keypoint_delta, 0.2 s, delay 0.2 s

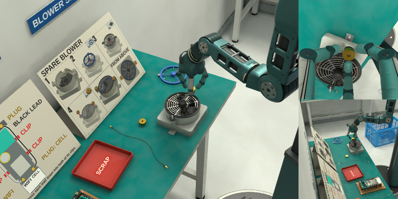R 92 984 1045, 0 100 0, 79 0 -62, 36, tips 0 -26 152, 23 13 152, -23 13 152. Camera 1076, -5 70 71, 100 7 0

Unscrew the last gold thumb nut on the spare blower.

R500500500508500494493500506t500504500i496498500m504498500
